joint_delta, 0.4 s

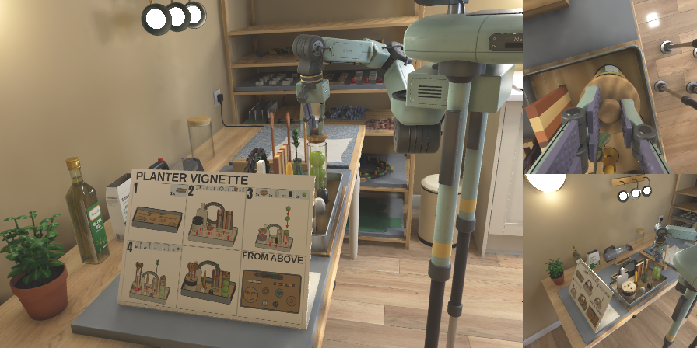R joints 64 111 -57 129 -56 107 -22, 524 11 251, 1 -14 -99, -100 -9 0, 19. Torso joints 617. Base. Camera -116 1152 625, 56 -74 -37, -81 -58 -7

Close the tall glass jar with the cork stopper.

R501492487512487490503490 B500500500
